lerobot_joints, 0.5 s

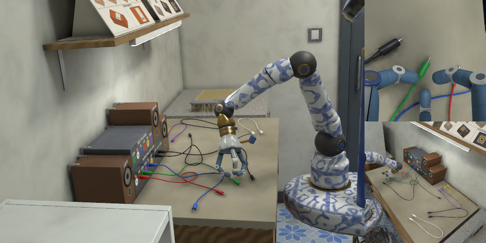R joints -51 17 -40 114 47 71 -67, 377 241 27, -24 52 -82, 60 74 29, 25, tips 0 -20 133, 18 10 132, -18 10 133. Torso joints 381. Base. Camera 29 1586 687, 35 -89 -30, -94 -34 -8
{"j1.pos": -51.1, "j2.pos": 16.7, "j3.pos": -40.2, "j4.pos": 113.8, "j5.pos": 47.5, "j6.pos": 71.3, "j7.pos": -67.5, "grip.pos": 17, "thumb_x.pos": 0.0, "thumb_y.pos": -20.5, "thumb_z.pos": 132.5, "index_x.pos": 17.6, "index_y.pos": 10.2, "index_z.pos": 132.3, "middle_x.pos": -17.6, "middle_y.pos": 10.1, "middle_z.pos": 132.7, "t1.pos": 380.9, "forward.pos": 0.0, "left.pos": 0.0, "turn_left.pos": 0.0}

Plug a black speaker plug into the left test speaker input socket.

{"j1.pos": -51.6, "j2.pos": 14.1, "j3.pos": -40.3, "j4.pos": 111.3, "j5.pos": 44.9, "j6.pos": 73.8, "j7.pos": -63.3, "grip.pos": 18, "thumb_x.pos": 0.0, "thumb_y.pos": -21.0, "thumb_z.pos": 132.9, "index_x.pos": 17.3, "index_y.pos": 10.1, "index_z.pos": 132.0, "middle_x.pos": -17.5, "middle_y.pos": 9.9, "middle_z.pos": 132.3, "t1.pos": 380.8, "forward.pos": -0.1, "left.pos": 0.0, "turn_left.pos": 0.0}
